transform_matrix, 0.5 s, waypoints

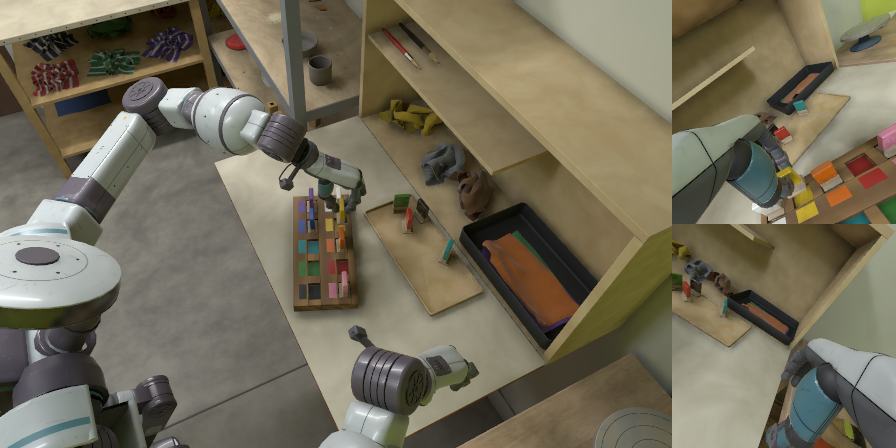R 714 -361 148, 0 0 -100, 100 0 0, 74, tips 21 10 153, 30 105 154, 5 106 155. L 770 123 111, 5 -1 -100, -94 34 -5, 8, tips 22 -43 153, 30 -70 154, 6 -72 154. Base. Camera 418 -595 1088, 26 55 -80, 90 -43 0
right matrix: 0.001 1.000 0.002 0.714 1.000 -0.001 0.002 -0.361 0.002 0.002 -1.000 0.148; gripper: 0.074; thumb: 0.021 0.010 0.153; index: 0.030 0.105 0.154; middle: 0.005 0.106 0.155
left matrix: -0.344 -0.938 0.051 0.770 -0.939 0.344 -0.014 0.123 -0.005 -0.053 -0.999 0.111; gripper: 0.008; thumb: 0.022 -0.043 0.153; index: 0.030 -0.070 0.154; middle: 0.006 -0.072 0.154
base: 0.000 0.000 0.000

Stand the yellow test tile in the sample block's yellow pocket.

left matrix: -0.351 -0.935 0.050 0.767 -0.936 0.351 -0.014 0.128 -0.005 -0.052 -0.999 0.088; gripper: 0.000; thumb: 0.023 -0.054 0.150; index: 0.030 -0.063 0.151; middle: 0.006 -0.069 0.153
